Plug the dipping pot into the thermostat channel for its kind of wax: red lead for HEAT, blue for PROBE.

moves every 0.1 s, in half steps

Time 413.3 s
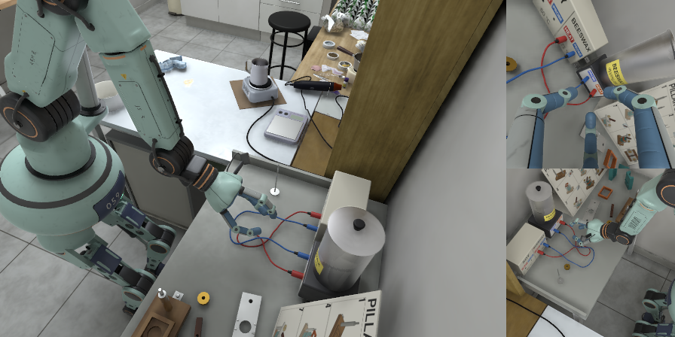C547 R514650354580553473497458409045t500469646i526515647m474515646e437535382

hold
hold
hold
hold
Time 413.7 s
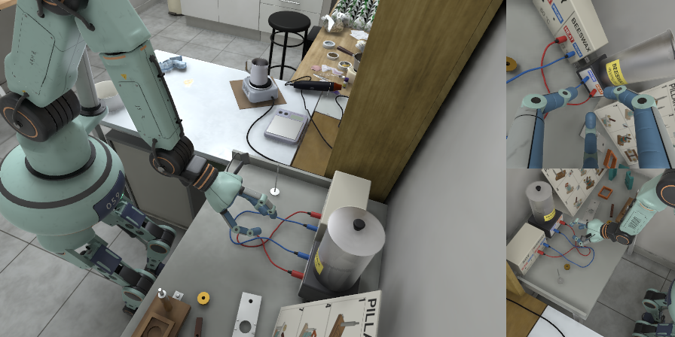C547 R514650354580553473497458409045t500469646i526515647m474515646e437535382

done
